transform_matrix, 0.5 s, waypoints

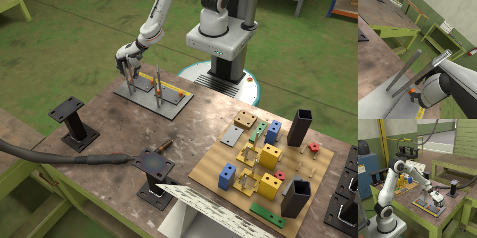R 577 -179 73, 1 -4 -100, 26 -96 4, 15, tips 21 41 177, 22 93 178, 9 61 105, -14 57 94, -30 55 84. Base. Camera 1315 675 981, -52 -40 -76, -56 82 -5
matrix: 0.965 0.264 0.007 0.577 0.264 -0.964 -0.044 -0.179 -0.005 0.045 -0.999 0.073; gripper: 0.015; thumb: 0.021 0.041 0.177; index: 0.022 0.093 0.178; middle: 0.009 0.061 0.105; ring: -0.014 0.057 0.094; little: -0.030 0.055 0.084
base: 0.000 0.000 0.000

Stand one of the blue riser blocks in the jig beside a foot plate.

gripper: 0.136; thumb: 0.021 -0.016 0.175; index: 0.032 0.147 0.177; middle: 0.008 0.148 0.178; little: -0.030 0.056 0.084
